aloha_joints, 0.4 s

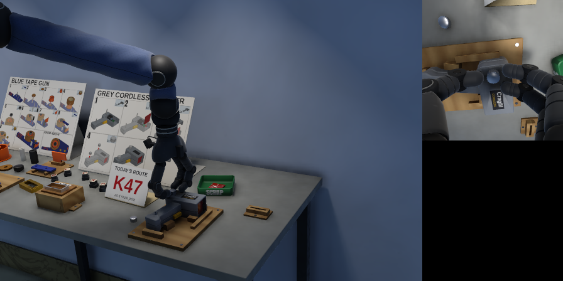R joints 107 -1 108 107 68 12 -147, 596 -668 888, -1 0 -100, 67 -74 0, 25, tips 0 -25 159, 15 23 160, -15 23 160. Torso joints 635. Camera -708 -585 1520, 93 -14 -34, -17 -98 -5
[1.870, -0.020, 1.883, 1.859, 1.185, 0.203, -2.573, 0.17, 0.000, -0.025, 0.159, 0.015, 0.023, 0.160, -0.015, 0.023, 0.160, 0.635]

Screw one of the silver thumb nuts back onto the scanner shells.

[1.872, -0.017, 1.885, 1.860, 1.183, 0.196, -2.563, 0.10, 0.000, -0.019, 0.159, 0.015, 0.018, 0.160, -0.015, 0.018, 0.160, 0.635]
